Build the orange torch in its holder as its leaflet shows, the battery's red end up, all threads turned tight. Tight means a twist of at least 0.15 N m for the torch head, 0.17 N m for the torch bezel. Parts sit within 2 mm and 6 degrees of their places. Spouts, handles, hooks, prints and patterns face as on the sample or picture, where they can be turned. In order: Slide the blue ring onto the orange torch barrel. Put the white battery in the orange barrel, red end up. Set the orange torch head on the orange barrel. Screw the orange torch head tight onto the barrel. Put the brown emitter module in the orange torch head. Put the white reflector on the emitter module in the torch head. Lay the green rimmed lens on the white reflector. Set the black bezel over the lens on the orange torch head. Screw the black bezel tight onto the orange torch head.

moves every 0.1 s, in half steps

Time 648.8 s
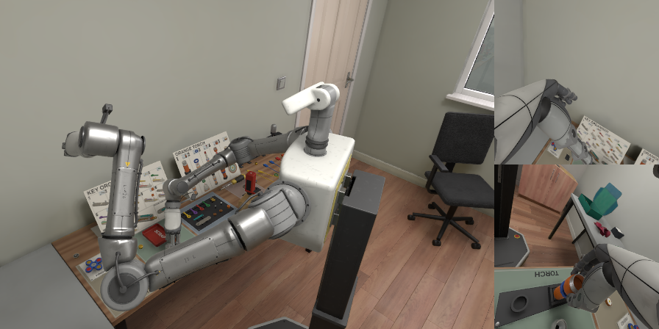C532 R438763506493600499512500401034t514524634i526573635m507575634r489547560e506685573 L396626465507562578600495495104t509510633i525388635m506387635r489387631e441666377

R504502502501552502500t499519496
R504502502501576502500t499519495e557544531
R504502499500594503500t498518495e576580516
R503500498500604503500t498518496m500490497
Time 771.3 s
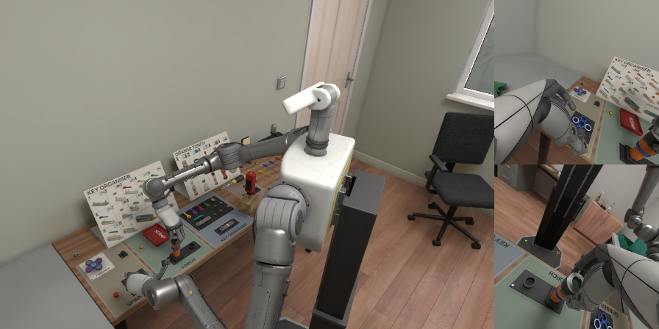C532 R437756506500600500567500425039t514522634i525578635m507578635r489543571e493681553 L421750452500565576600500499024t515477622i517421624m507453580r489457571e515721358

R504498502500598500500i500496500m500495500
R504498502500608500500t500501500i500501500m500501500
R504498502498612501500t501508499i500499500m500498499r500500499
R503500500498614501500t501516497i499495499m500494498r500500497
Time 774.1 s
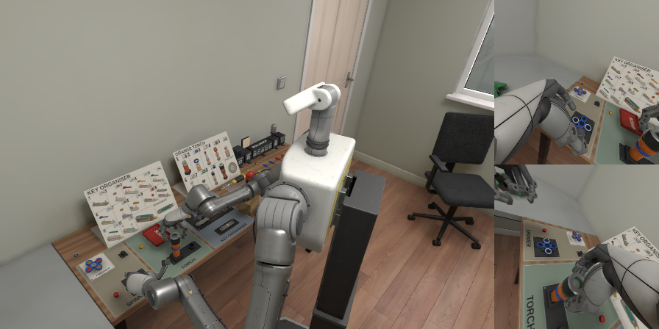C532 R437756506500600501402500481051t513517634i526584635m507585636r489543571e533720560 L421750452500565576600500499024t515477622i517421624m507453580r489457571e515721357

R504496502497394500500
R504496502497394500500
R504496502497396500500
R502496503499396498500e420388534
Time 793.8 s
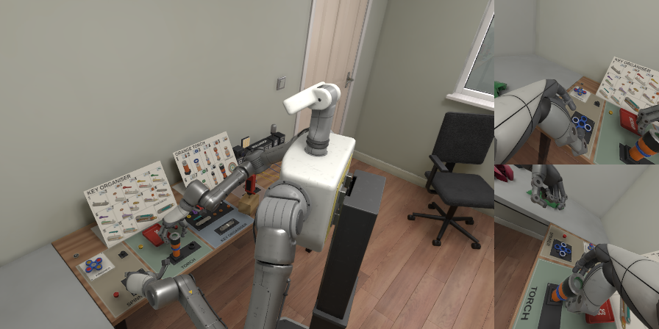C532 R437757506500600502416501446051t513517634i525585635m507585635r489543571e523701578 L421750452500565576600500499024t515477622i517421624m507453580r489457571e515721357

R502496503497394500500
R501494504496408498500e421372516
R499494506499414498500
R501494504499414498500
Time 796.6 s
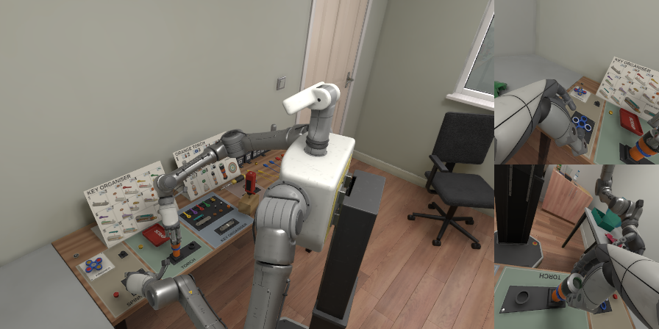C532 R437756506500600501527501404035t514524634i526575635m507576635r489544563e497674567 L421750452500565576600500499024t515477622i517421624m507453580r489457571e515720357

R506496501498562501500t501525493
R504498502498562501500t501525493r500501498
R504498502500564500500t501525493r500502499
R503498500501562502500t501525493
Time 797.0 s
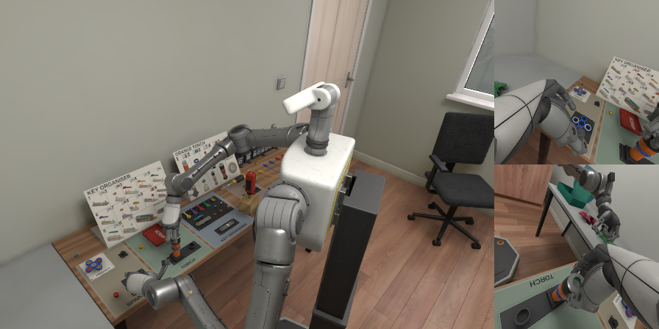C532 R437756507501600501488501401035t514524634i526575635m507576635r489546560e503673578 L421750452500565576600500499024t515477622i517421624m507453580r489457571e515720357

R503498500500562503500t501525493
R504498502500562503500t501525493
R506498501498562501500t501525493
R506498498498562501500t501525493
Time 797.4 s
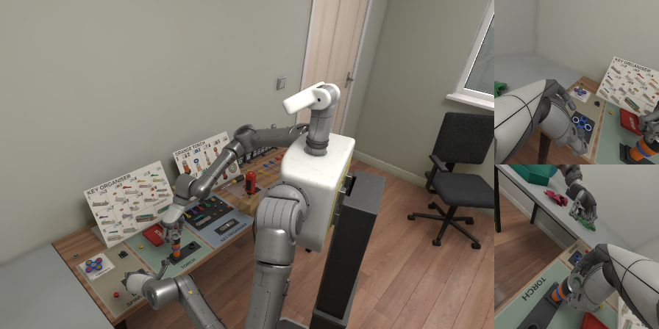C532 R437756506501600501441501419035t514524634i526575635m507576635r489546560e510676584 L421750452501565576600500499024t515477622i517421624m507453580r489457571e515720357

R504496499500562503500t501525493
R503498500500562503500t501525493
R503498500501562502500t501525493
R502496499501562502500t501525493
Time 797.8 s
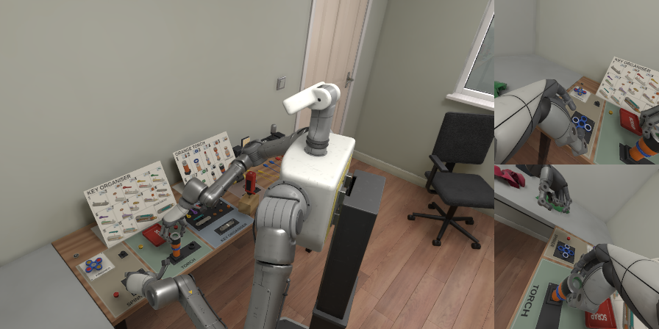C532 R437756506501600500412501453035t514524634i526575635m507576635r489546560e520693582 L421750452500565576600500499024t515477622i517421624m507453580r489457571e515720357

R502496499501554502500t501525493
R503496500501538502500t501525493
R501496502501526502500t501525493i498488497
R503496500501522502500t501525493
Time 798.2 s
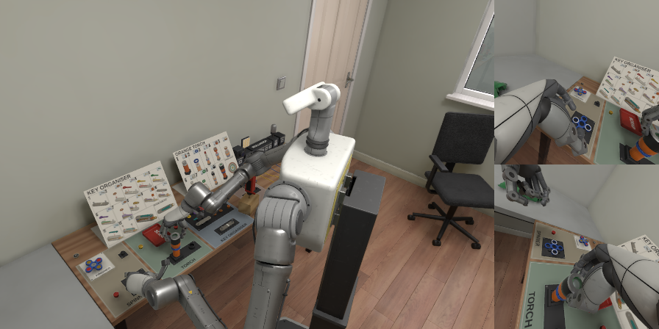C532 R437756506500600500403500478035t514524634i526575635m507576635r489546560e524703576 L421750452500565576600500499024t515477622i517421624m507453580r489457571e515721357

R503496500501522502500t501525493
R503496500501522502500t501525493
R503496500501522502500t501525493
R502496503500522500500t501525493
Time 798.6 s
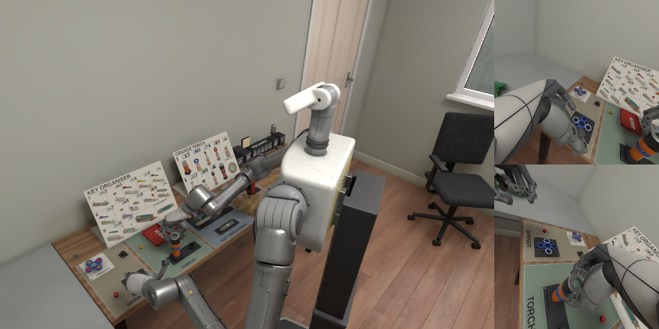C532 R437756506500600500400500493035t514524634i527574635m507577635r489546560e525707572 L421750452500565576600500499024t515477622i517421624m507453580r489457571e515721357

R504498502500496500500t501525493
Rt501525493i498490497
Rt501525494
R503498500t501525494
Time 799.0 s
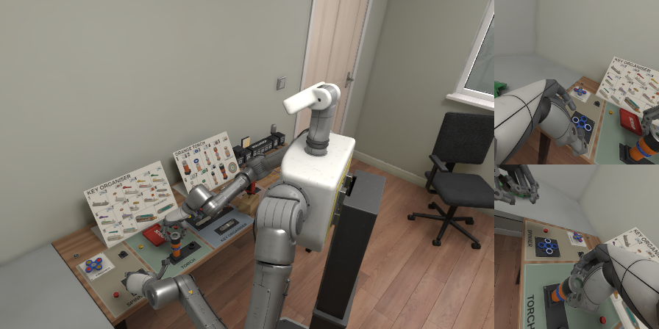C532 R437756506500600500401500489035t514524634i526574635m507577635r489546560e525707573 L421750452500565576600500499024t515477622i517421624m507453580r489457571e515721357

Rt501525494i498490498
R503498500500502500500t501527492i498488497m499485495
R501498502500508500500t502529491i498487497m499484495
R501498502500512500500t502530490
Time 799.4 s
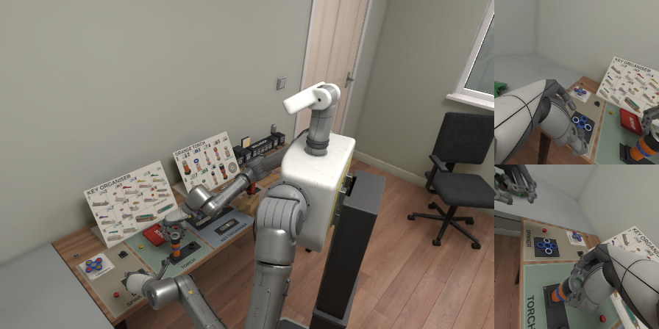C532 R437756506500600500400500492034t514525634i526574635m507577636r489546560e525707572 L421750452500565576600500499024t515477622i517421624m507453580r489457571e515721357

R501498502500516500500t502530490m500484494
R501498502498516501500t502530491
R501498502498512501500t501530491
R503498500500498500500t502530491
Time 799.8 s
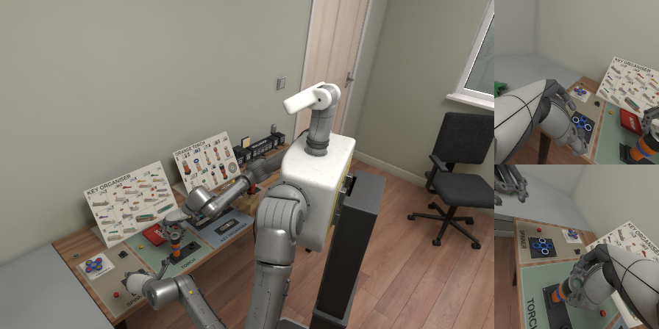C532 R437756506500600499400500499034t514525634i527573635m508577636r489546560e525709570 L421750452500565576600500499024t515477622i517421624m507453580r489457571e515721357

Rt502530490
Rt502530490
Rt502530490
Rt502530490
Rt501520495i498492498m499489497
Rt500505499i500498499m500497499
Rt500499500i500501500m500501500
hold
Ri500501500
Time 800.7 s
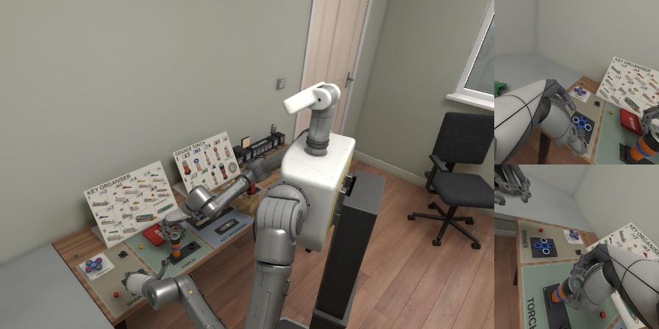C532 R437756506500600500400500497038t514522634i527575635m508579636r489546560e525708571 L421750452500565576600500499024t515477622i517421624m507453580r489457571e515721357

Rt500500499i500501500m500501500
Rt500497500i500504500m500503500
Rt499494500i499509500m499507499r500498504
Rt499493500i499510500m499507499r500497507
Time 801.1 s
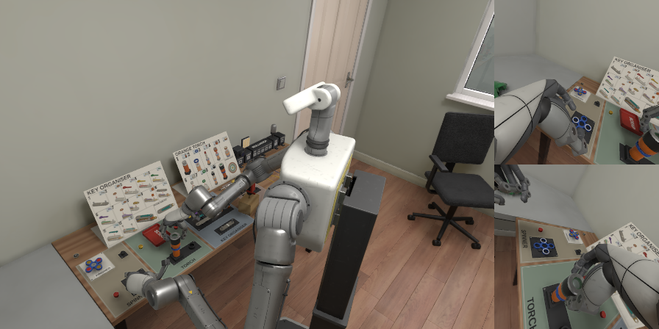C532 R437756506500600500400500497048t513518634i527582635m508584635r490545563e525709570 L421750452500565576600500499024t515477622i517421624m507453580r489457571e515721357

Rt499496500i499506500m499504500r500497507
Rr500499506
hold
Rr500500503
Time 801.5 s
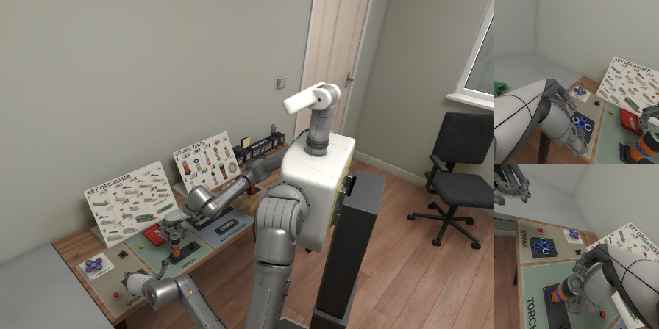C532 R437756506500600500400500497054t513515634i526586635m507586636r490543571e525709570 L421750452500565576600500499024t515477622i517421624m507453580r489457571e515721357

hold
Rr500500501
hold
R503492500t500498500i500502500m500502500
R503478500t499494500i500506500m500506500
R502462503t499491500i500509500m500509500
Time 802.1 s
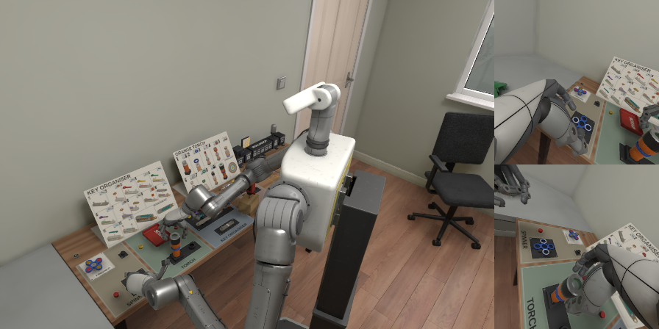C532 R437755506500600500400500497056t513514634i526587635m507587636r489543571e525708571 L421750452500565576600500499024t515477622i517421624m507453580r489457571e515721357

R504444505497502500500t498490500i500510500m500510500
R503428510490504500500t499493500i500507500
R504414522482508499500e499472534
R504406538474512500500e510470545
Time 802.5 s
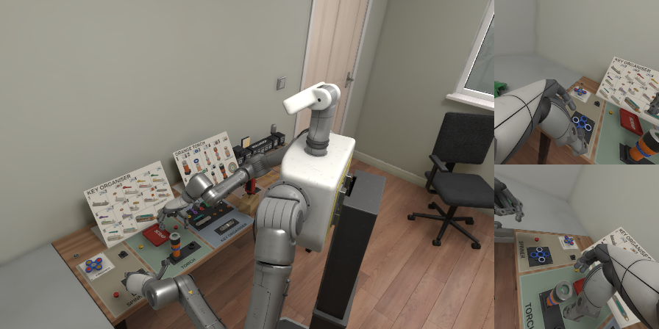C532 R437740508500600493400500500078t511504634i526598635m507598636r489543571e524704575 L421750452500565576600500499024t515477622i517421624m507453580r489457571e515721357

R504406563467516500500
R513426581461518502500
R536470588459520506500
R562514576462520507500
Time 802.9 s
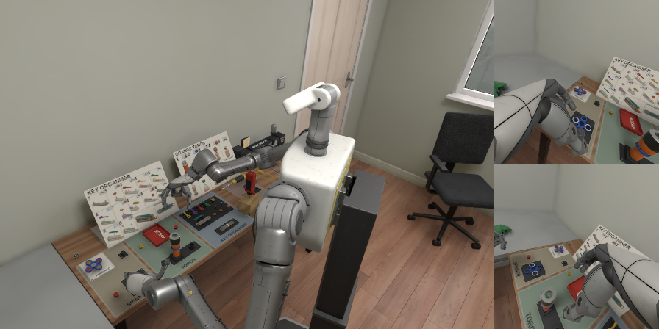C532 R440726522495594467401500513079t511503634i526599635m507598635r489543571e537702587 L421750452501565576600500499024t515477622i517421624m507453580r489457571e515721357

R578540541467518506500
R582550507471514505500
R573548489478510504500
R557540486485508504500
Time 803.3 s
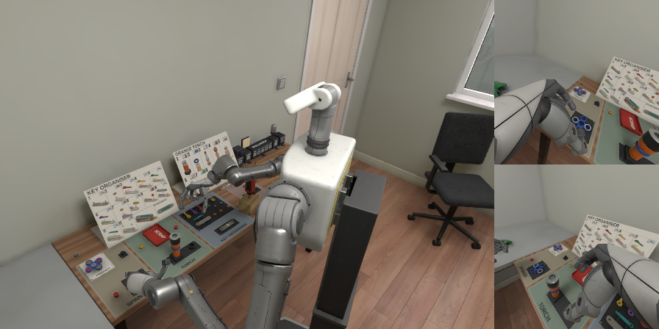C532 R455734526487585449403499524079t511503634i526599635m507598635r489543571e563713587 L422750452500565576600500499024t515477622i517421624m507453580r489457571e515720357

R541528488491504502500
R528518493494502499500
R516508498
hold
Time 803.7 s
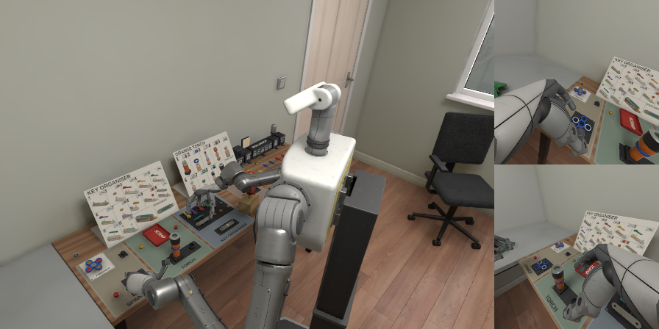C532 R462738524485582445403500526079t511503634i526599635m507598635r489543571e571717585 L421750452500565576600500499024t515477622i517421624m507453580r489457571e515721357

hold
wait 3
R502500499
hold
hold
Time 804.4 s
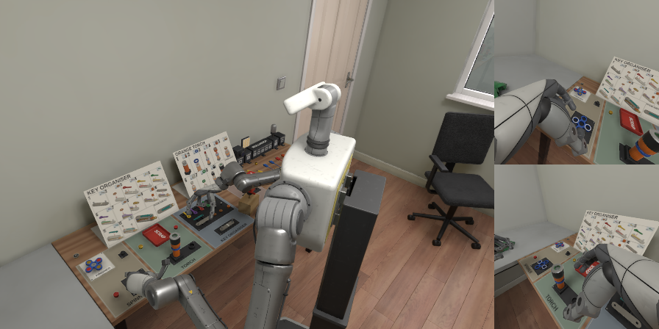C532 R462739524485582445403500526079t511503634i526599635m507598635r489543571e571717585 L421750452500565576600500499024t515477622i517421624m507453580r489457571e515721357

hold
hold
hold
hold
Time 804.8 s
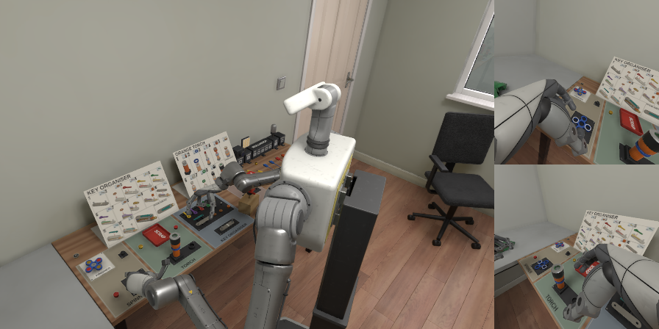C532 R462739524485582445403500526079t511503634i526599635m507598635r489543571e571717585 L421750452500565576600500499024t515477622i517421624m507453580r489457571e515721357

hold
hold
hold
hold
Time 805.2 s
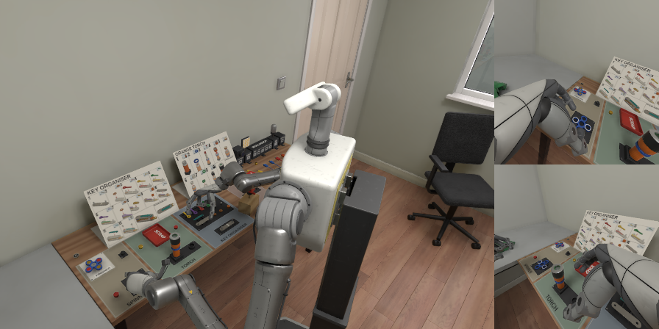C532 R462739524485582445403500526079t511503634i526599635m507598635r489543571e571717585 L421750452500565576600500499024t515477622i517421624m507453580r489457571e515721357

done
